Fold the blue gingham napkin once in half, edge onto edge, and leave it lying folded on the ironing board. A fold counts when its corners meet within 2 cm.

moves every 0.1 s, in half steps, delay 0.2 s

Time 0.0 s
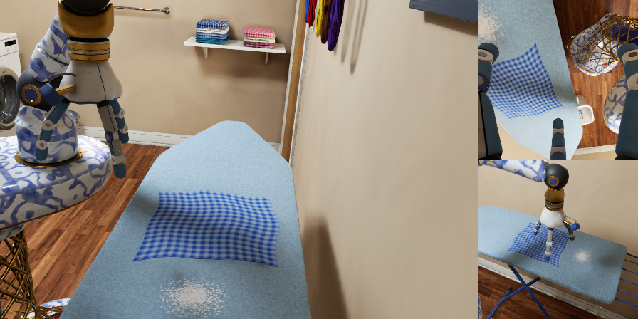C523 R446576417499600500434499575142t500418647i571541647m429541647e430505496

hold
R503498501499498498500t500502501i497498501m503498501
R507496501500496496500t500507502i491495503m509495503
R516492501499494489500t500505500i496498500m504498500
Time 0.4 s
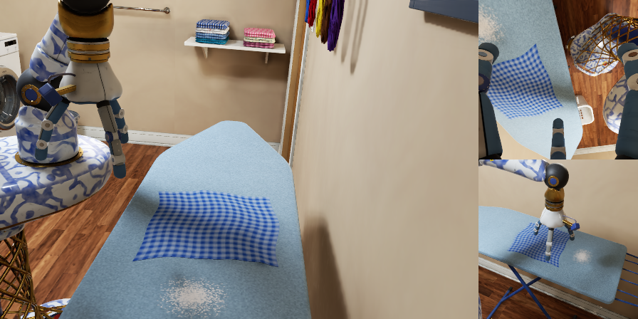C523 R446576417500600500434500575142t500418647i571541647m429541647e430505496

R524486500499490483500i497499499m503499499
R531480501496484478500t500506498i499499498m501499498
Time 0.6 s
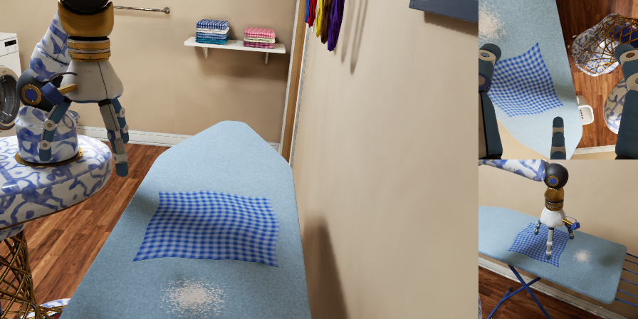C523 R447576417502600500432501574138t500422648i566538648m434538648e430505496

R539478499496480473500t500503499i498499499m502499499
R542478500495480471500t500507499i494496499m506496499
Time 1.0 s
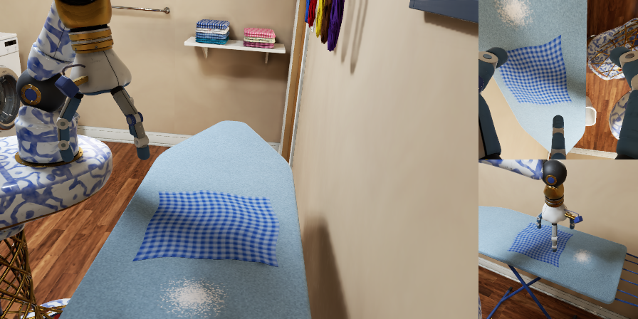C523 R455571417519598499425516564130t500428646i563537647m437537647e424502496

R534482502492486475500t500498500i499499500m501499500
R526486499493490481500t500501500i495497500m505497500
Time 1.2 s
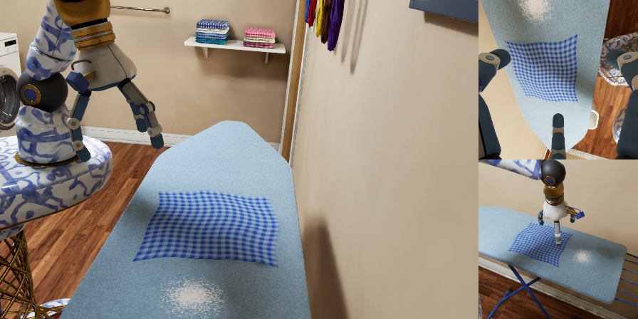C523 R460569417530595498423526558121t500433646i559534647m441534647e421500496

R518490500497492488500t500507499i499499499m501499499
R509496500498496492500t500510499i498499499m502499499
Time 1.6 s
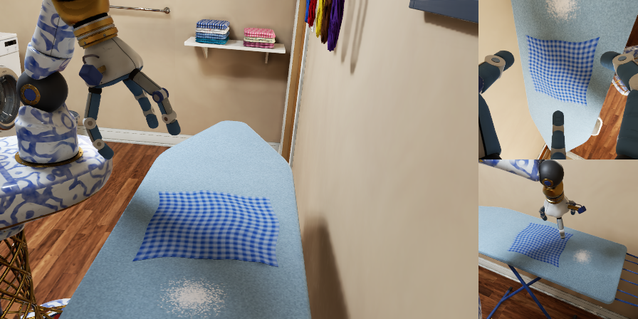C523 R466566417541591497422537551109t500437647i554531647m446531647e417499496

hold
Rt500503500
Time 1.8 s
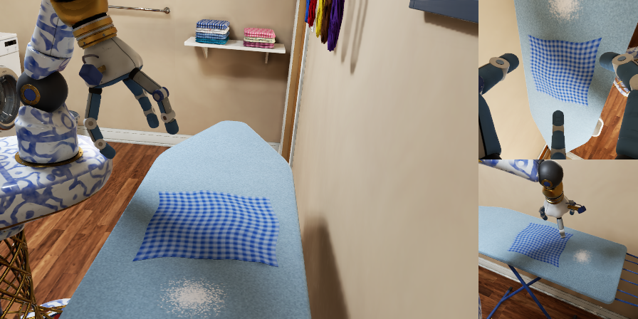C523 R466566417543590497423538551106t500440646i553530647m447530647e417499496

Rt500506500i491495500m509495500
R500504500499498503500t500501500i499500500m501500500
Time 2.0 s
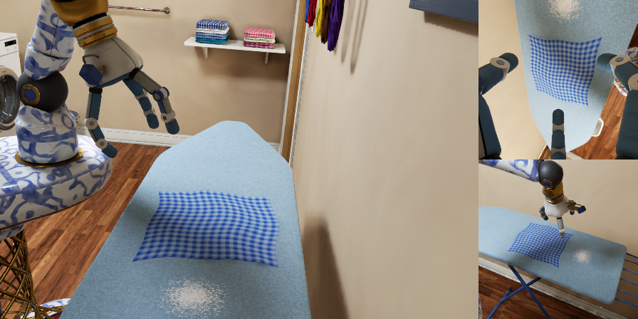C523 R466566417543590497423538551102t500440647i551529647m449529647e416499496

R502510499497494504500t500503500i495497500m505497500
R504520500495488504500t500508500i491495499m509495499
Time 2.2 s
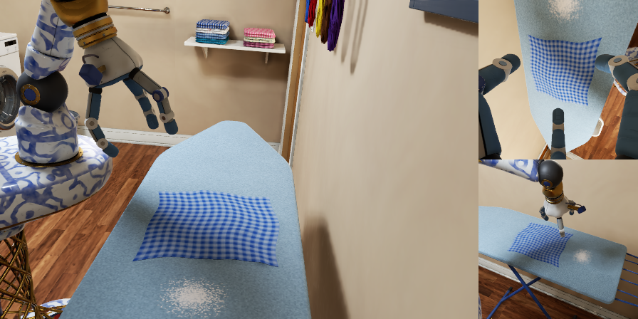C523 R466566417542591497423538551094t500443647i547527647m453527647e416499496

R505532502493480508500t500499500i500500499m500500499
R507542501491474513500t500498500i502501500m498501500
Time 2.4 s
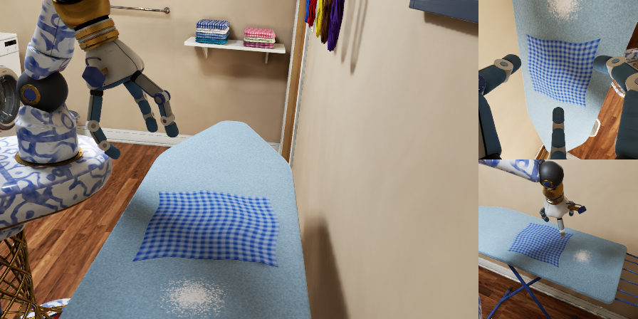C523 R466568417541591497421537548093t500444647i546527647m454527647e417499496

R510550502489470514500t500501500i503501500m497501500
R512554501489470514500i501500500m499500500
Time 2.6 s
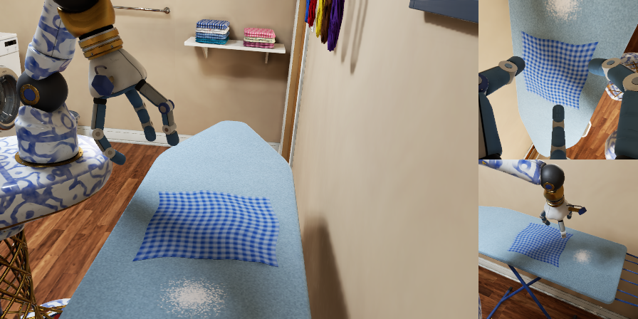C523 R467572417538593498415536540086t500446647i543525646m457525646e419500496

R510554502489468514500t500501500
R509554500490468516500t500503500i498499500m502499500
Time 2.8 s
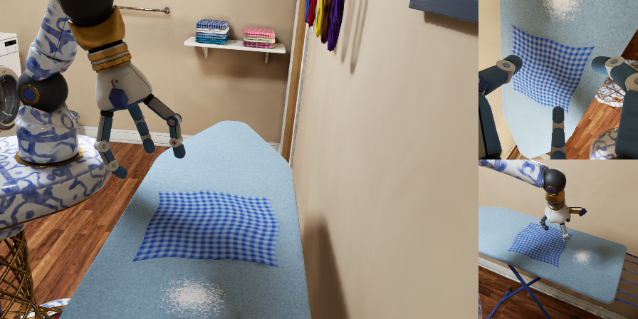C523 R468578417533594498409532528090t500446647i545526647m455526647e422501495

R510554502492466515500t500505500i492496500m507496500
R512554501492466515500t500503500i497499500m503499500
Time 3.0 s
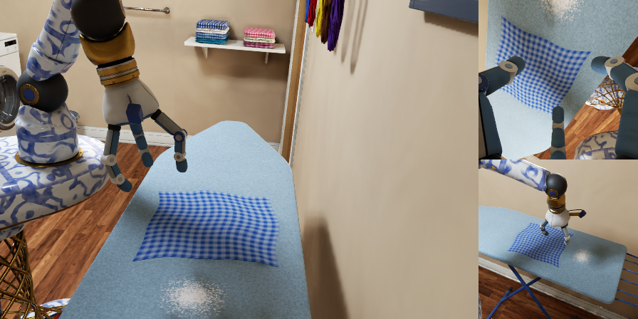C523 R468584417528596498405528515089t500447647i545526646m455526646e426503494

R510554502493466514500t500504500i495497500m505497500
R510554502493466514500t500512499i486492498m514492498
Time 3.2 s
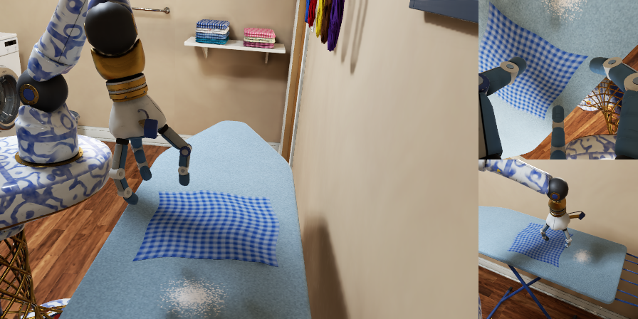C523 R469590417522597499403522502081t500450647i541524647m458524647e429505492

R509554500495466513500t500503500i498499500m502499500
R510554502496468515500t500503500i497498500m503498500
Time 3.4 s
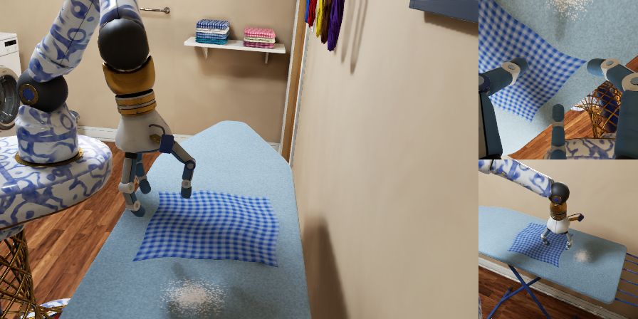C523 R470596418517599499402517489078t500452647i540523647m460523646e433508491

R510554502496468515500t500500501i503502501m497501501
R510550502497468512500t500502500
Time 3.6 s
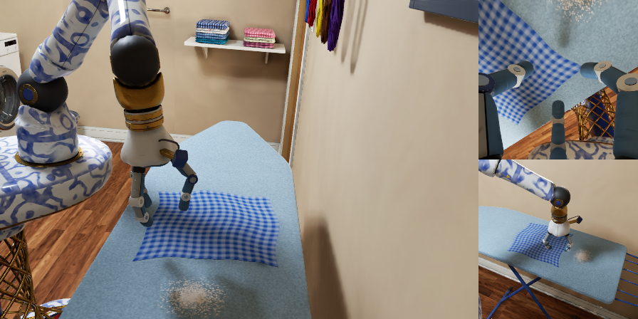C523 R471602418512599500404511476065t500457646i534520646m466520646e436511490

R509544500499472512500t500501500m500500501
R505534502500478509500t500501500m501500500
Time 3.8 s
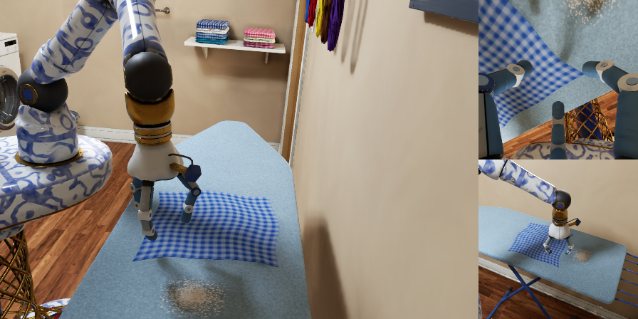C523 R472608418506600500407505464067t500457647i536521646m464520646e440514488

R504520500500486504500m501500500
R503510501499492503500
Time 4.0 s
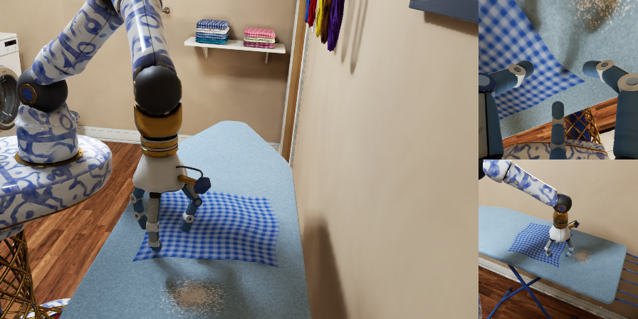C523 R473613418502600500411501454067t500458647i536521647m464520647e443517487

hold
R500500500500500500500i500499500
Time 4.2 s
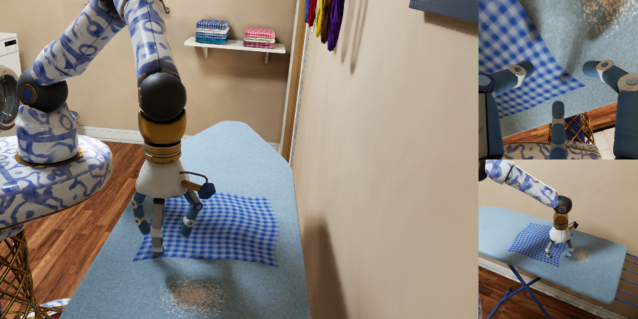C523 R473615418500600500413500450067t500459647i536521647m464520647e444518486

hold
hold
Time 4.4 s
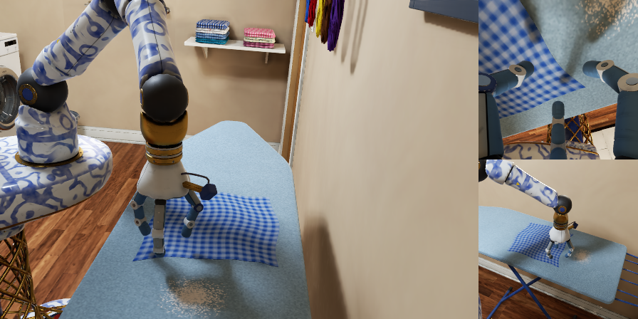C523 R473615418500600500414500450067t500459647i536521647m464520647e444519486

R498504501
R498508501
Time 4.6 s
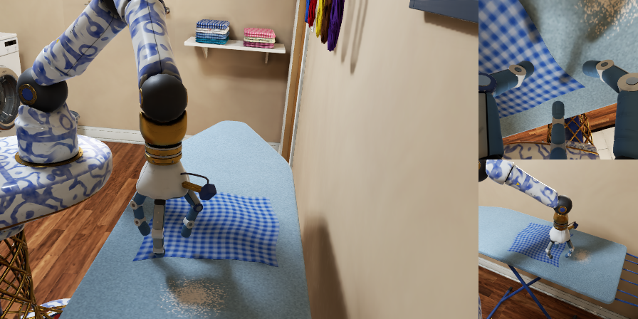C523 R473615418500600500413500450067t500459647i536520647m464520647e444519486

R500514500
R499518498
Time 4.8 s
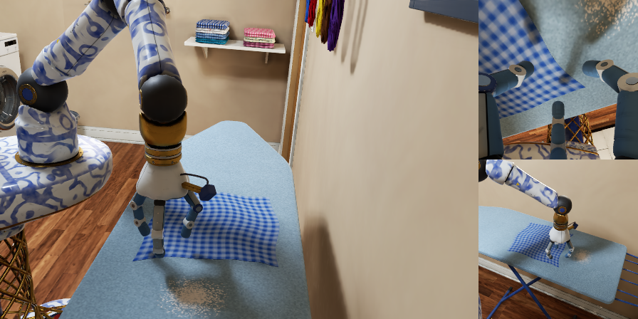C523 R473616418500600500413500450067t500459647i536520647m464520647e444519486

R497522499
R497524499
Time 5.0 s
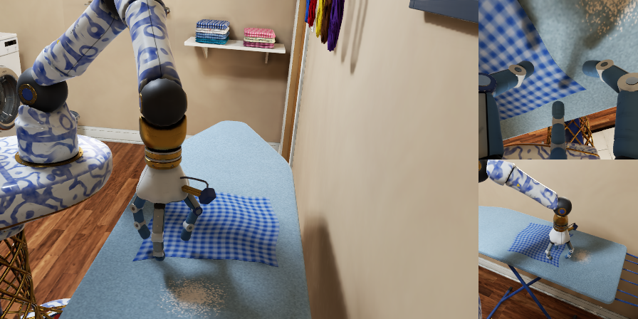C523 R473617418500600500413500450067t500459647i536520647m464520647e445519486

R499520498
R500514500
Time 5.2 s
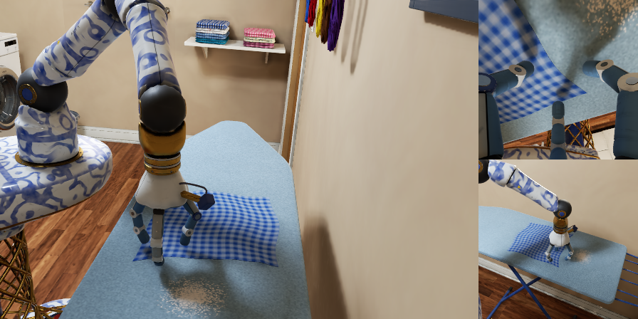C523 R473620418500600500413500450067t500459647i536520647m464520647e445520485

R501508502
R501508502
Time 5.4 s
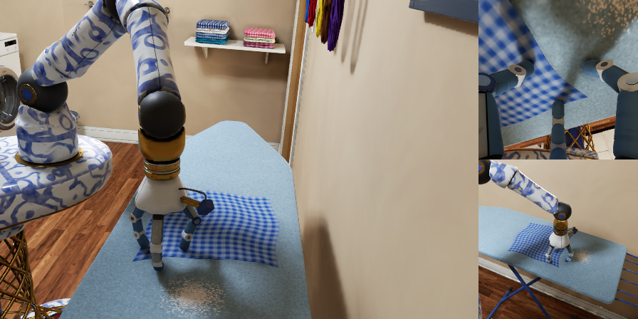C523 R473622418500600500413500450067t500459647i536520647m464520646e446521485

Ri499500500
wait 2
R501506502t500502500i497499500m502499501
R502502504t500508498i491495498m509495498
Rt500518495i478488493m521488493
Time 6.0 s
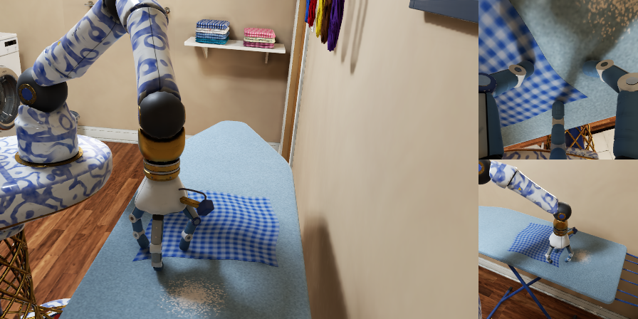C523 R473622418500600500413500450066t500459647i536520647m465520646e446521485

R502502504t500528490i467481485m533480485
R499500503t500526490i470483484m530482484
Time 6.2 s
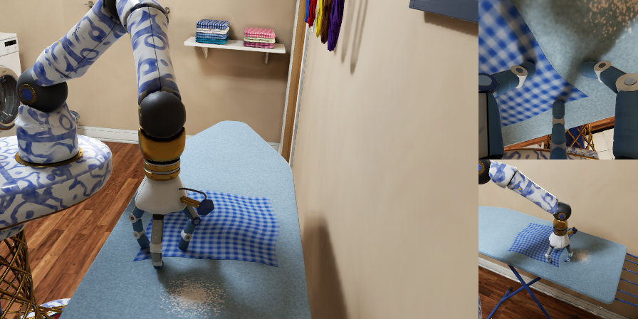C523 R473622418500600500413500450057t500463646i531518646m468519646e446521485

R499500503t500492504i509505505m491505506
R499500503i522513511m479512511
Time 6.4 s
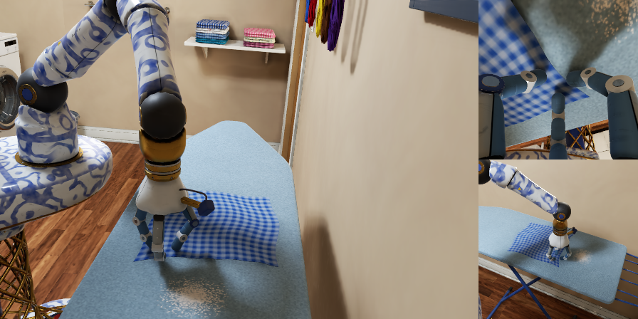C523 R473622418500600500413500450015t500481640i511506638m488507638e446521485

Rt500481508
hold
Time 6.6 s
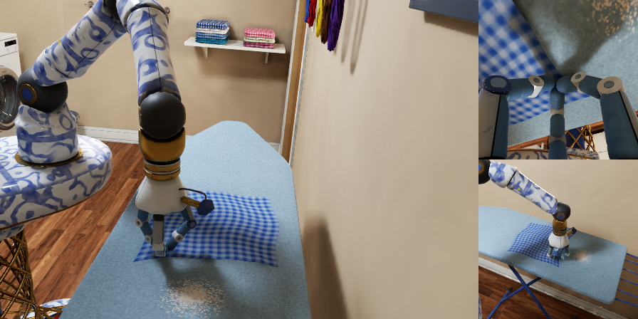C523 R473622419500600500413500450015t500480642i512506640m488506640e446521485

R501500502t500480503i498499500m502499500
Rt500477502i481489493m517491494
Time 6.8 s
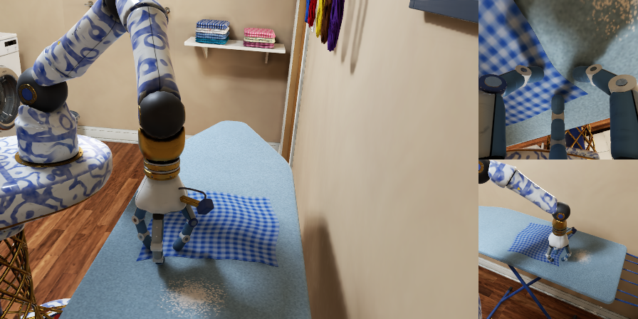C523 R472622419500600500413500450043t500471646i526515646m475514645e446521485

R501502502t500508495i456474478m543476479
R502504504t500523491i456475475m543475475
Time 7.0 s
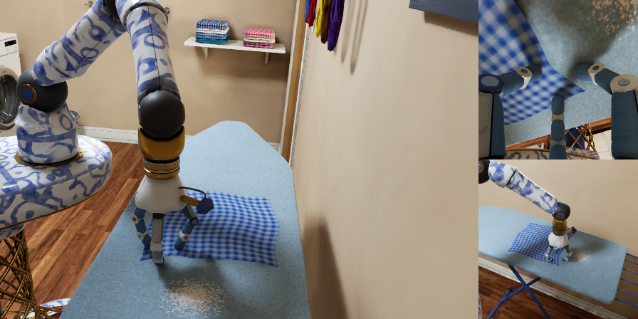C523 R472622419500600500413500450047t500464647i526515646m475514645e446521485

Rt500527490i469482480m532482480
Rt500494503i520518508m480518508
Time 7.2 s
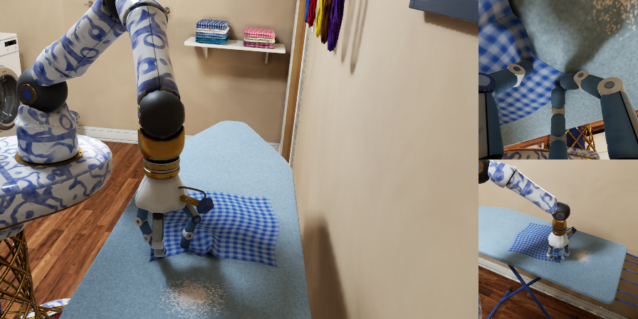C523 R473622419500600500413500450015t500464646i505500639m495501639e446520485

R500498500t500495506i519518508m481518507
Rt500495506i519517507
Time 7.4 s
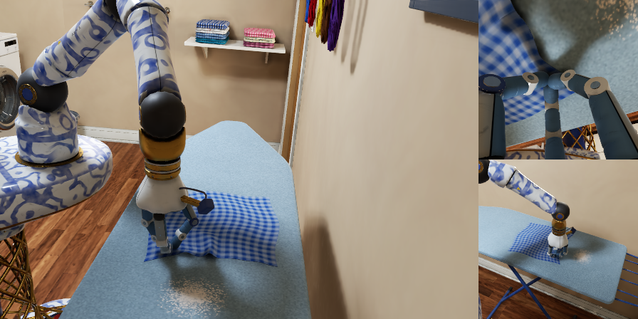C523 R473622419500600500413500450010t500480640i505492639m495493640e446521486

R499500503t500504502i508507503m493507502
R499502503t500499500i493499499m506499499
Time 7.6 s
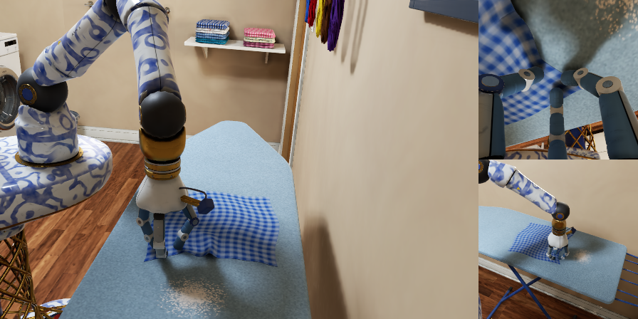C523 R473622419500600500413500450028t500472645i517507645m483507645e446521486

R499502503t500504498i485494495m515494496
R499502503t500512495i477488489m523488490
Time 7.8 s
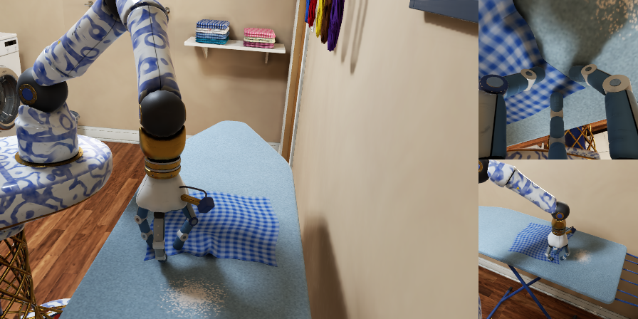C523 R473622420500600500413500450033t500474647i522511647m479510646e446520486

Rt500520491i474485483m526485483
R499500503t500520490i476487483m524487483
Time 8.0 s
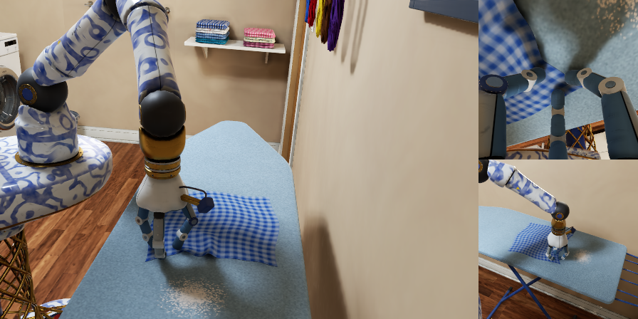C523 R473622420500600500413500450020t500475645i512507644m488507644e446520486

R500500504t500492504i510508506m490509506
Rt500493506
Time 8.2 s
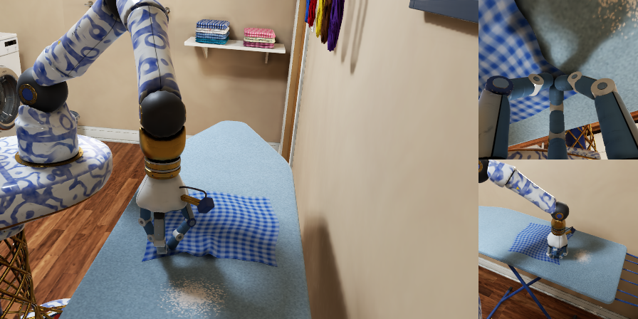C523 R473622420500600500413500450000t500487641i505499640m495499640e446520486

Rm490510506
Rt500500502i506505503
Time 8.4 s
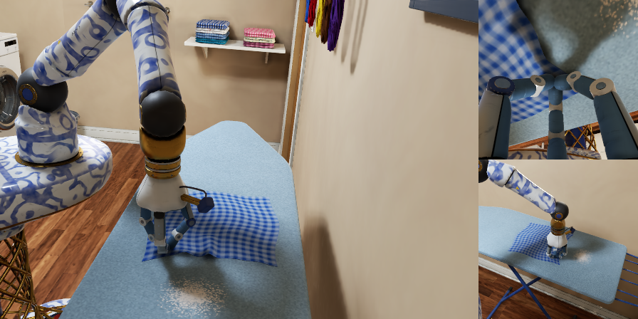C523 R473622420500600500413500450004t500484643i507502642m493502642e446520487

Rt500502499i494497498m506497498
R501502502t500513494i480489489m519489489
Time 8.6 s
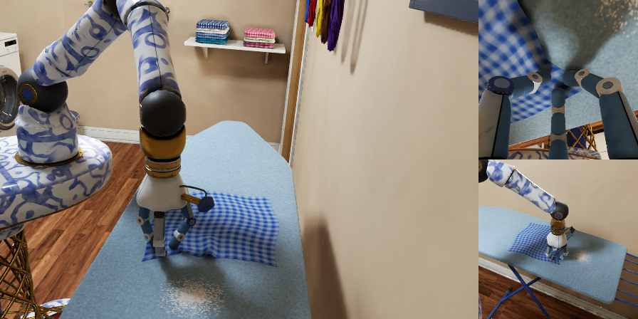C523 R473622421500600500413500450018t500481646i514508646m487508646e446520487

R500502504t500522487i470483478m529483478
Rt500522486i473485477m527484477
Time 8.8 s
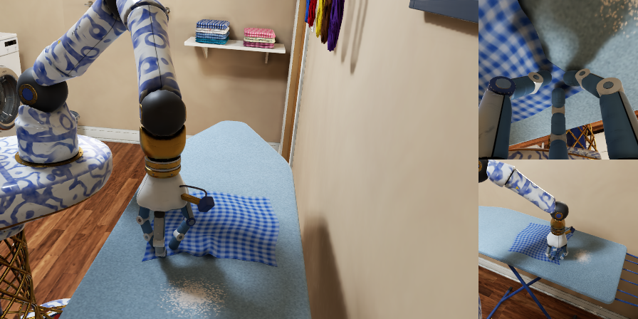C523 R473622421500600500413500450014t500483645i512507645m489507645e446520487

R499498503t500517489i476488480m525488480
R499496503t500495506i503504506m497504506
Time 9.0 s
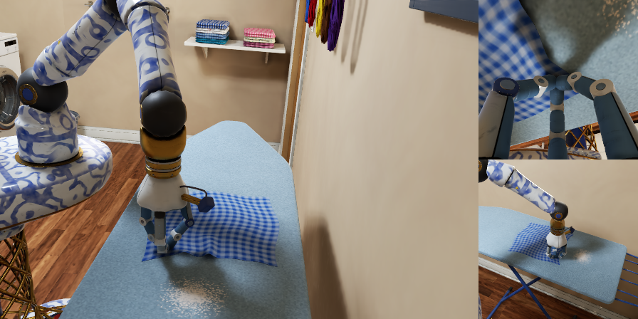C523 R473622421500600500413500450000t500491642i505501641m495501641e446520487

hold
R501498502t500497504i502504504m498503504
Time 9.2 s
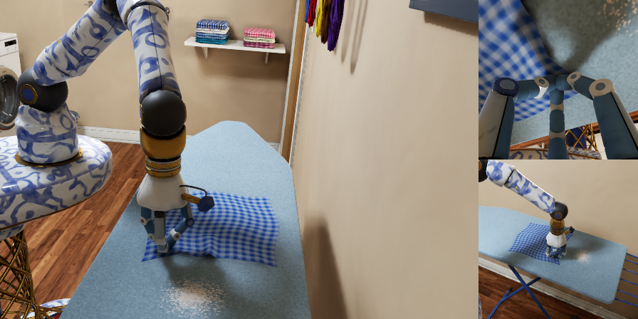C523 R473622421500600500413500450000t500491641i505500641m495501641e446520487

R501498502t500503501i497500501m503500501
Rt500505500i496498500m504498500
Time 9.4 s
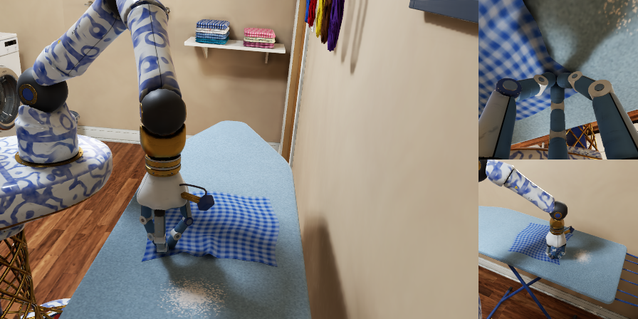C523 R473622421500600500413500450004t500487646i508503646m492504646e445519487

R499498503t500505500i496498500m504498500
Rt500505500i495497500m505497500
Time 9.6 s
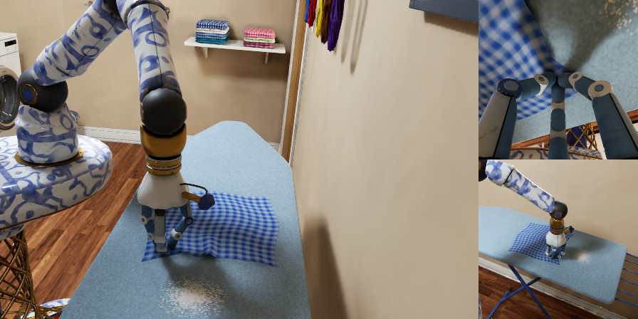C523 R473622422500600500413500450003t500489647i507504647m493504647e445519488

R500500500t500506500i494497499m506497499
Rt500507499i493497498
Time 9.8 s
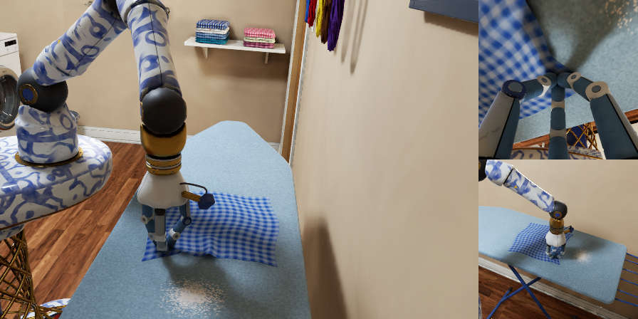C523 R473621422500600500413500450000t500491647i507503648m494503648e445519488

Rt500508499i494497498m506497498
R500500500t500512494i485492491m515492491
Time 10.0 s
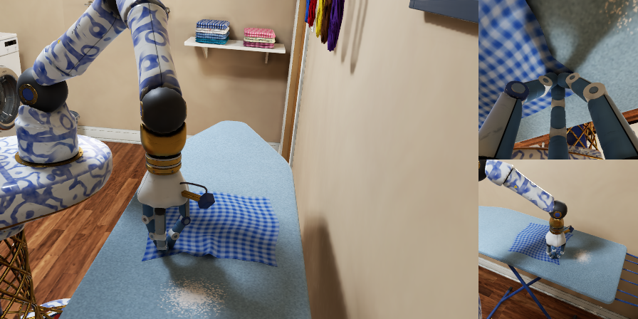C523 R473621422500600500413500450000t500491648i506503649m495503649e445519488

Rt500522486i472484479m528484479
Rt500532476i462478463m538478463
Ri461478462m538477462
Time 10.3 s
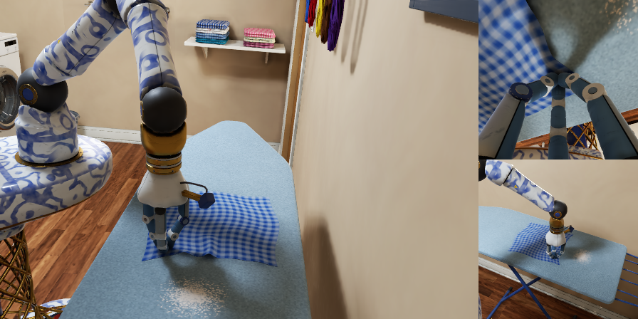C523 R473621422500600500413500450000t500494648i505503649m495503649e445519488

hold
hold
hold
R500502500
R499504498
hold
hold
R500502500
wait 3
R501498502
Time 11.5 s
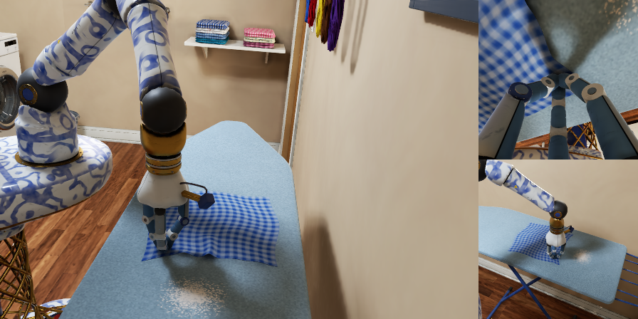C523 R473621422500600500413500450000t500495648i505503649m495503649e445519488

R501494506497502499500
R502488508491504500500
R502484510485504501500
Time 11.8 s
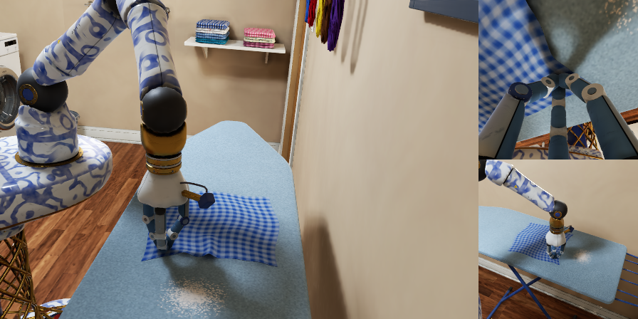C523 R473621422500600500413500450000t500495648i505503649m495503649e445519488

R506484513477506502500
R506488513470508503500t500501499i499499498m501499498
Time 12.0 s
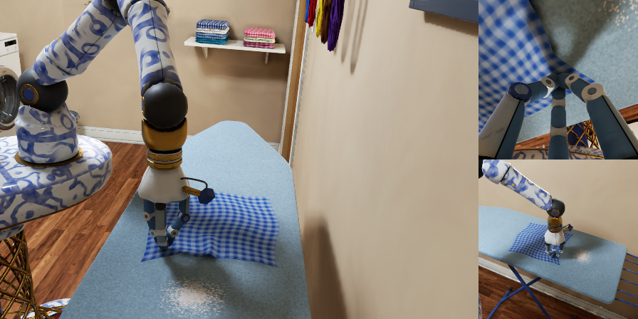C523 R473619423500600495413498452000t500495648i505503649m495503649e445518490

R507488510470508501500t500500499i500499498m500499498
R506490508471506500500m500499498
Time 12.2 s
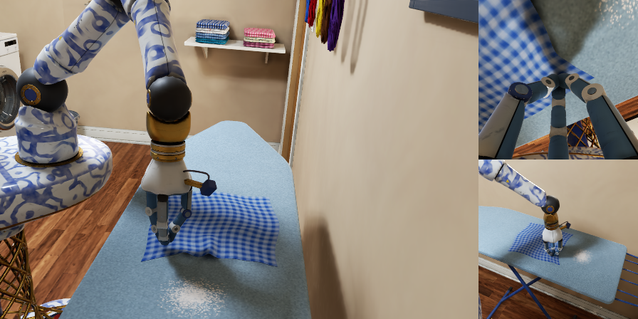C523 R474618424499599486411492454000t500495648i505503649m495503649e444516495

R503492507479504501500t500505497i495496496m505496496
R503494505485502501500i494495496m506495496
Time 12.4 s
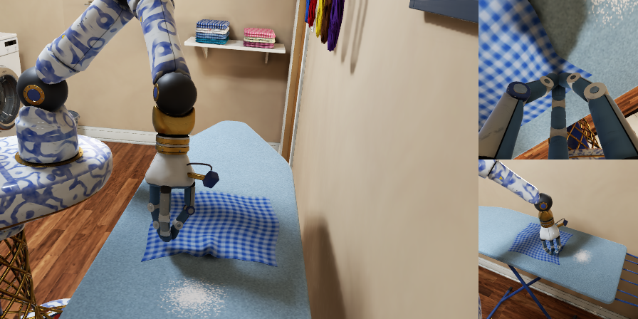C523 R474617424498597475410487458000t500493648i507504649m493504649e445515502

Ri494495496m506495496
Rt500505497
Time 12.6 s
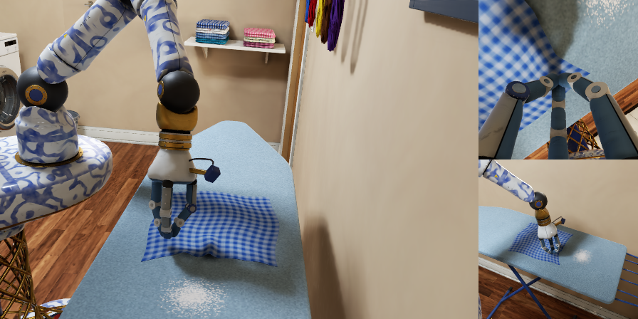C523 R475616425497595468410484460000t500493647i507504648m494504648e445515508

Ri494496496
hold
